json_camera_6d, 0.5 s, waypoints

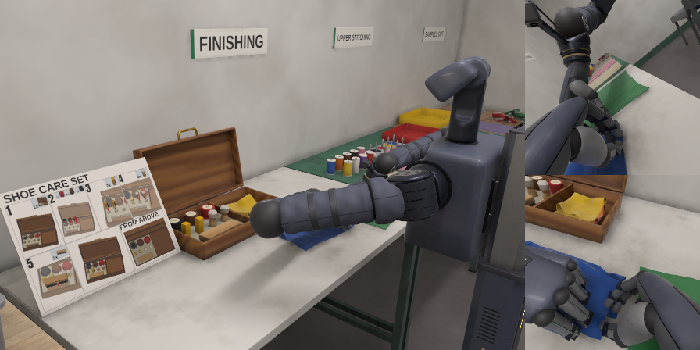R 288 140 1606, -20 97 -12, -74 -7 67, 18, tips 15 30 125, 23 64 125, 6 64 125, -10 41 66, -21 39 59. L 275 168 1554, 25 77 59, -62 59 -51, 3, tips 15 -38 124, 24 -56 125, 6 -56 125, -10 -40 66, -22 -39 60. Base. Camera 680, 3 -94 -33
{"right": {"position": [0.288, 0.140, 1.606], "rotation": [-0.642, -0.220, -0.735, -0.740, -0.073, 0.668], "gripper": 0.018, "thumb": [0.015, 0.030, 0.125], "index": [0.023, 0.064, 0.125], "middle": [0.006, 0.064, 0.125], "ring": [-0.010, 0.041, 0.066], "little": [-0.021, 0.039, 0.059]}, "left": {"position": [0.275, 0.168, 1.554], "rotation": [0.742, 0.239, -0.626, -0.622, 0.592, -0.512], "gripper": 0.003, "thumb": [0.015, -0.038, 0.124], "index": [0.024, -0.056, 0.125], "middle": [0.006, -0.056, 0.125], "ring": [-0.010, -0.040, 0.066], "little": [-0.022, -0.039, 0.060]}, "base": [0.000, 0.000, 0.000]}

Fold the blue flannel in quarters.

{"right": {"position": [0.288, 0.141, 1.607], "rotation": [-0.642, -0.220, -0.735, -0.740, -0.073, 0.668], "gripper": 0.018, "thumb": [0.015, 0.031, 0.125], "index": [0.023, 0.064, 0.125], "middle": [0.006, 0.064, 0.125], "ring": [-0.010, 0.041, 0.065], "little": [-0.021, 0.039, 0.059]}, "left": {"position": [0.274, 0.169, 1.555], "rotation": [0.743, 0.239, -0.626, -0.622, 0.592, -0.513], "gripper": 0.002, "thumb": [0.015, -0.038, 0.124], "index": [0.024, -0.056, 0.126], "middle": [0.006, -0.055, 0.126], "ring": [-0.010, -0.040, 0.067], "little": [-0.021, -0.039, 0.060]}, "base": [0.000, 0.000, 0.000]}
